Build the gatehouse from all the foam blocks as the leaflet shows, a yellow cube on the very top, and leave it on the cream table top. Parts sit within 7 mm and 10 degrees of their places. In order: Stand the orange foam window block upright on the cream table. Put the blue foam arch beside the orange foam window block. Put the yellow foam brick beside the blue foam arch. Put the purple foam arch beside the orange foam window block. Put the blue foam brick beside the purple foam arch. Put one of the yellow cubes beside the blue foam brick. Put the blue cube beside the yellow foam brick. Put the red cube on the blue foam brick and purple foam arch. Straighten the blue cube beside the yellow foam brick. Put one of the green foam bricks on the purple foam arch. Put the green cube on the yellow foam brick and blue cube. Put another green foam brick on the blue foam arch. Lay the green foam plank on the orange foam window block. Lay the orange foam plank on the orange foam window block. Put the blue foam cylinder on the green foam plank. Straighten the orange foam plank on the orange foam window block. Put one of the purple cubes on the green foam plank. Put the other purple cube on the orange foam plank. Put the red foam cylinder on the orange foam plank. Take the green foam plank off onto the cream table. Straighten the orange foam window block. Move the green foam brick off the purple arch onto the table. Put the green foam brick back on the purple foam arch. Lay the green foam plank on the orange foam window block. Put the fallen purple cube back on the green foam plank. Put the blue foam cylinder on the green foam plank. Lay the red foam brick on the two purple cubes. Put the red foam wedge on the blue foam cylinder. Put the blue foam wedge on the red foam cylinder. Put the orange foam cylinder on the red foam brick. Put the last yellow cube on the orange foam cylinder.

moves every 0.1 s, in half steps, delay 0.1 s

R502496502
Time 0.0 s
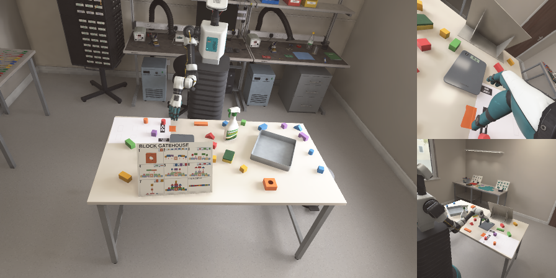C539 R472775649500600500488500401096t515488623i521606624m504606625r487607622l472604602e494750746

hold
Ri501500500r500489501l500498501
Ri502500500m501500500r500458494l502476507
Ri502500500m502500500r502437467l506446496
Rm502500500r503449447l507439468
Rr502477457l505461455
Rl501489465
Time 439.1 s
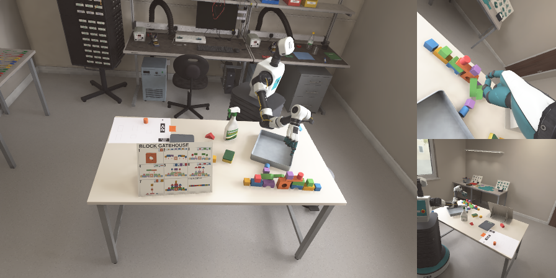C539 R644761563474597501496500400000t532563610i527610622m505538578r490538559l478538555e631768638

Rt486428523i496496503m501559555r500501505l501501503
Rt486438507m501558536l501500503
Rt490463496m501538509
Rt495483496m501519500l500500501
Rr500501501l500501501
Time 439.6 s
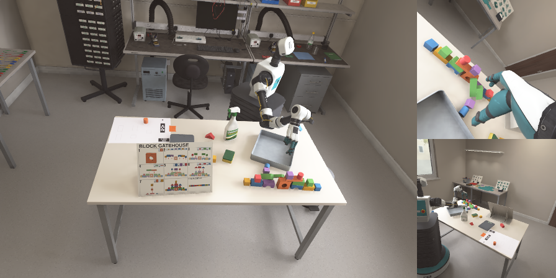C539 R644761563474597501496500400096t516489623i524604625m506603626r490538564l479538558e631768637

hold
R500496503500498500500t500508501i500495501m500494500r500502502l500501501
R500500500502490503500t500512501i500488500m500488499r500501502
R499506498506482508500t500514501i500490500
R498512497510472513500t500511500i500494499m500489500
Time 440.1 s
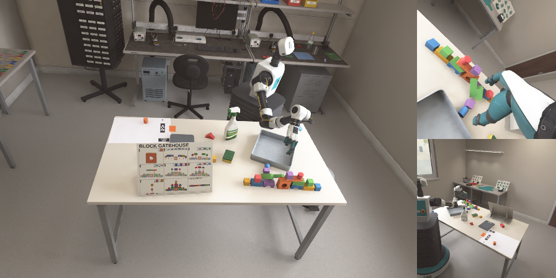C539 R644762563472596502502502400079t515500625i524592626m507595625r490540566l478539559e630768637

R498514497511468514500t500512500i500492499m500487500
R499514496512464516500t500511500i500490500m500488501
R499514496512464516500t500505500i500490500m500495500
R498514494512462516500t500503500i500495500m500496500
R496514495511462514500i500500499
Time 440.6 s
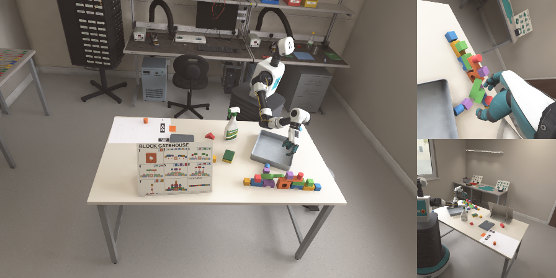C539 R643766561458591501532516407054t515513625i524581626m506582625r490540566l478539559e629768637

R496514495512462516500t500506499i500499499m500495499r500500498l501500499
R498516497512464516500t500501500i500498500m500499500r500501500l501500500
R499516496512462516500t500505499i500495500m500497499r500500499l501500499
R499516496511462514500t500498500i500500501m500501500r500500501l500500501
R496514495510462513500i500501500
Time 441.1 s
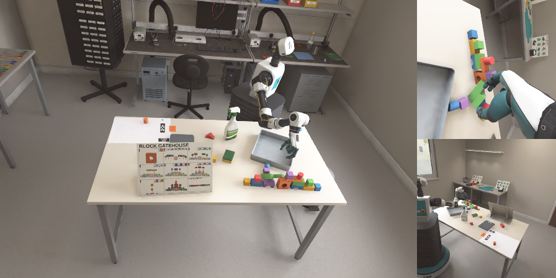C539 R642770559448585496554529421046t515517624i524578625m506578625r490540565l479539559e629767637

R496514498508462511500
R496516498508460511500
R496516498507460510500
R495516496506460511500
R495514496506460511500
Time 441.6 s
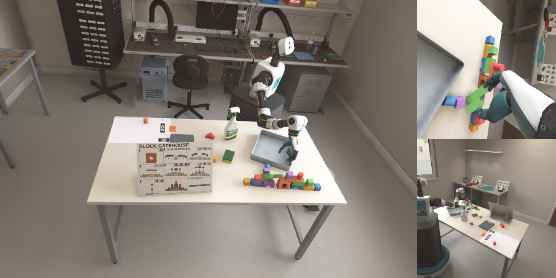C539 R641775557443580482574540447050t515514624i524580625m506580625r490540566l479539560e625768637

R496514498507460510500
R496514498507460510500
R496516498507460510500
R495516496507460512500
R493514498506460511500
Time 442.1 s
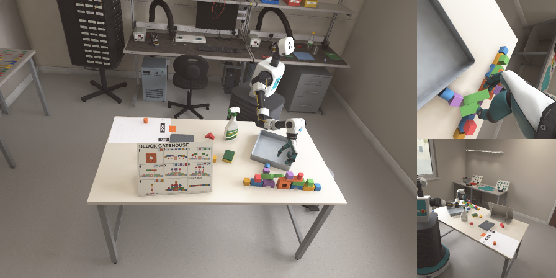C539 R640780555445577468583550476050t515514624i524580625m506580625r490540566l479539560e623768637

R493514498503458508500
R494514499502458506500
R494514499501458504500
R493514498501458504500
R492514496502458503500
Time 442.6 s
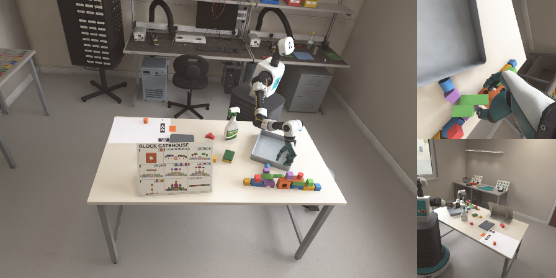C539 R639784553455575452584554507051t515514624i524580625m506580625r490540566l479539560e617769637

R492514496501458504500
R493514498501458504500
R493514498501460504500
R492512499501464504500
R493510500502470503500
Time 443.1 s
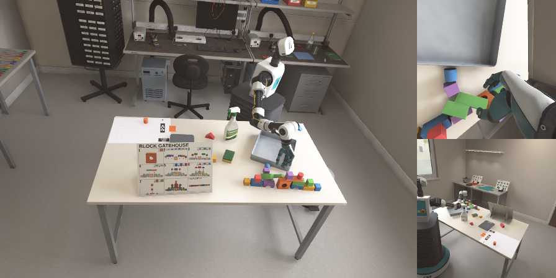C539 R638788551469574441576557531051t515514624i524580625m506580625r490540566l479539560e613768637

R496506501501476502500
R497500500501486502500
hold
hold
hold
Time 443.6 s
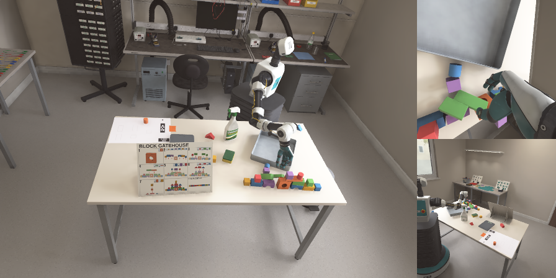C539 R638789550474575438571558540051t515514624i524580625m506580625r490540566l479539560e612767637

hold
R496508491
R493522478
R489534466
R488536464
R487532470
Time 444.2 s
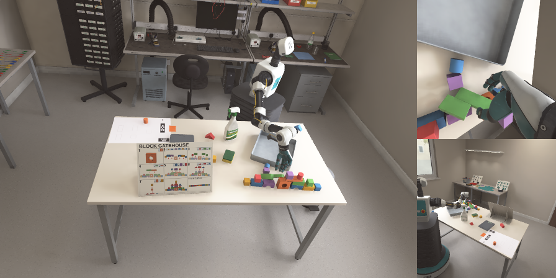C539 R636795544474575439571557540051t515514624i524580625m506580625r490540566l479539560e617766635

R489526478497500500500
R492518486
R494512492
R498504497
hold
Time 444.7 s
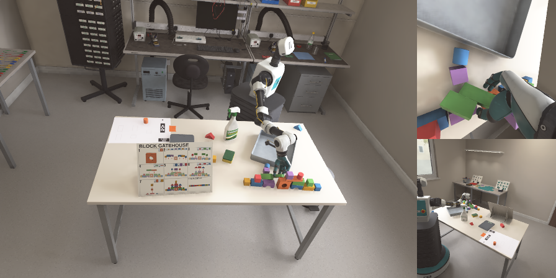C539 R634800540474574438572558540051t515514624i524580625m506580625r490540566l479539560e621763634

hold
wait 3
R496494505
hold
hold
hold
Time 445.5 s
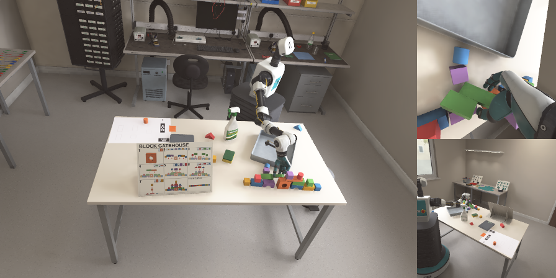C539 R634800540474574438571558540051t515514624i524580625m506580625r490540566l479539560e620763634

R500496503
R501498502
hold
R500496503
hold
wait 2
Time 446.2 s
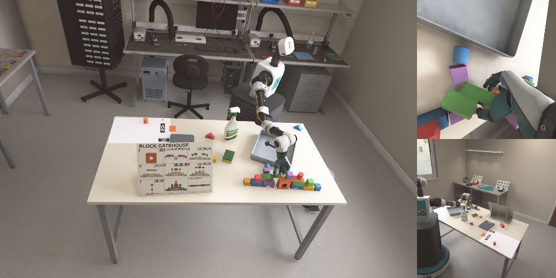C539 R634800539474574438572558540050t515514624i524580625m506580625r490540566l479539560e621763634

R499496506t500505500i500495500m500496500
hold
Rt500505500i500495500m500496500
Rt500504500i500495500m500496500
Rt500504500m500496500
Ri500496500m500496500
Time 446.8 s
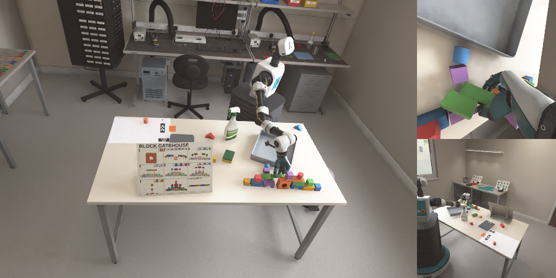C539 R634801540474574438571558540037t516521624i524572625m506573625r490540566l479539560e621763634

Rt499503500i500496500m500496500
Rt499504500i500496500m500496500
Rt500499500i500501500m500496500
Rt500502500i500499500m499500500
Rt501507498i500497499m500499499r500500498l500500498
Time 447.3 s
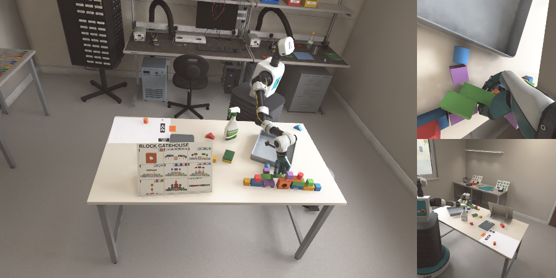C539 R634801540474574438571558540034t515521625i524570625m506569625r490540566l479539560e621763634

Rt501513498i499494499m500497499r500500497
R502494506m500495499l501500497
R506490511i499494499r500500497
R512484519i499493499m500494498r500500497l501501497
R515480524r500500497
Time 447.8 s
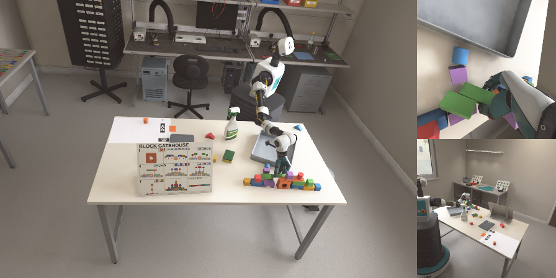C539 R636799541475574438571558540031t515524624i523569626m506570625r490540561l479540555e620764635

R526470528r500500497l500500498
R534458532r500500497l500500498
R540450533502506496500
R535450526503518490500r500501498l500501498
R530452517506530485500
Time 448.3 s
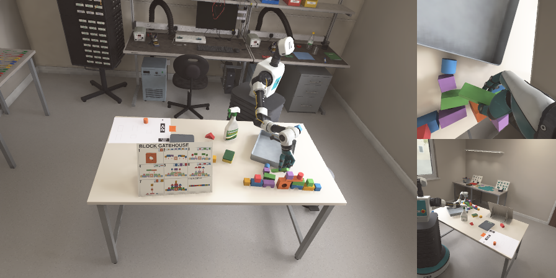C539 R643790547473576441576555535031t515523625i523569626m506569625r490541558l479540552e620766636

R527456512508536481500
R528458511508538481500r499501499l500501499
R530462513507538480500
R536468511507538480500
R538476511507538480500r500501499
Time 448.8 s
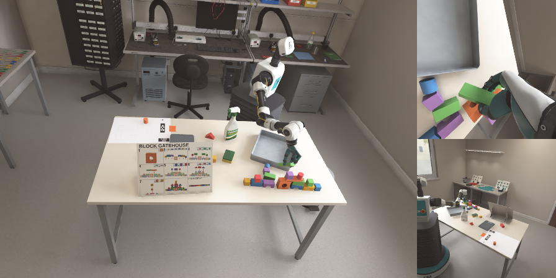C539 R650783550470583454590541514031t515523625i523569626m506569625r490542557l478542551e624763635

R543484508506536481500
R543490508506536481500
R544496505507538480500
R544498505507538480500
R544500505508538481500
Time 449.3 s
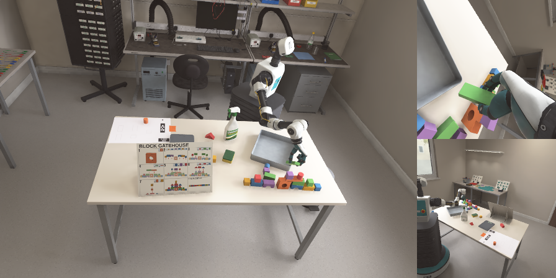C539 R661782551472591470596524484031t515523625i523569626m506569625r490542556l478542551e630763635

R544500505507536482500
R545500506506536481500
R544500505506538481500
R544502505507538480500
R542500506507538480500
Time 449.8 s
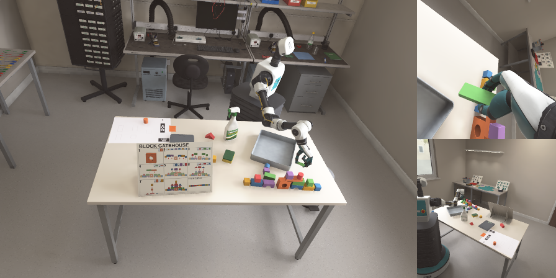C539 R671783552479596482590512459031t515523625i523569626m506569625r490542556l478542551e635765637

R542500506506536481500
R542500506506536481500
R542502506507536482500
R542502506507538480500
R542502506507538480500
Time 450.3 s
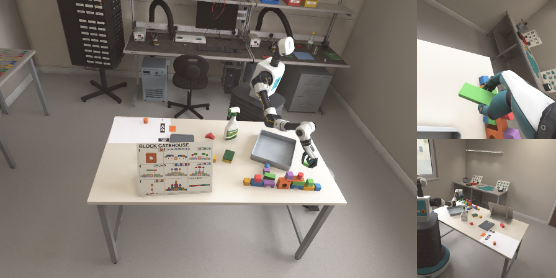C539 R682784553490599493575502434031t515523625i523569626m506569625r490542556l478542551e640767639

R542502506507538480500
R542502506507536482500
R542504506507536482500
R539508506506538481500
R536516505507538480500
